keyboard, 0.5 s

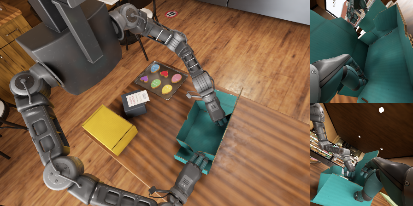R 59 726 205, 42 67 61, 47 -74 48, 52, tips 15 12 124, 21 79 125, 4 79 125, -12 79 122. L 199 809 409, 37 93 -7, -16 14 98, 0, tips 16 -38 123, 21 -50 126, 5 -49 125, -12 -48 120. Base. Camera 839, -12 82 56, 99 14 0

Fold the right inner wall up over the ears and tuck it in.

R> d38 r17 w66 x3
